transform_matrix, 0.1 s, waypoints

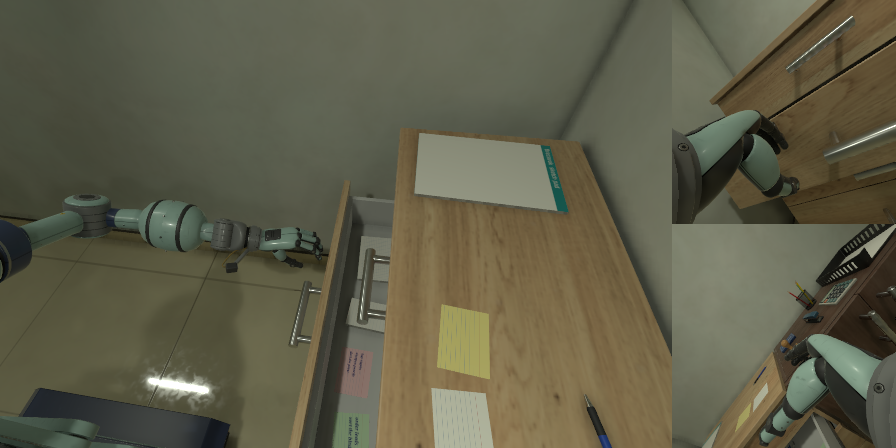R 544 -66 920, 56 82 -11, 81 -57 -10, 96, tips 15 -12 123, 21 106 124, 4 106 125, -13 107 122. L 540 574 557, 56 9 -82, -79 -21 -57, 45, tips 15 -17 124, 21 -77 125, 4 -77 125, -12 -78 122. Camera 709 25 1352, -11 65 -76, 99 15 -1
right matrix: 0.147 0.814 0.561 0.544 0.032 -0.571 0.820 -0.066 0.989 -0.102 -0.110 0.920; gripper: 0.096; thumb: 0.015 -0.012 0.123; index: 0.021 0.106 0.124; middle: 0.004 0.106 0.125; ring: -0.013 0.107 0.122
left matrix: 0.229 -0.795 0.562 0.540 -0.972 -0.213 0.095 0.574 0.045 -0.568 -0.822 0.557; gripper: 0.045; thumb: 0.015 -0.017 0.124; index: 0.021 -0.077 0.125; middle: 0.004 -0.077 0.125; ring: -0.012 -0.078 0.122

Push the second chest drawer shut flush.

right matrix: 0.146 0.815 0.561 0.544 0.032 -0.571 0.820 -0.066 0.989 -0.102 -0.110 0.920
left matrix: 0.209 -0.810 0.548 0.544 -0.978 -0.176 0.111 0.575 0.007 -0.559 -0.829 0.554; thumb: 0.015 -0.016 0.124; index: 0.021 -0.076 0.125; ring: -0.012 -0.077 0.122
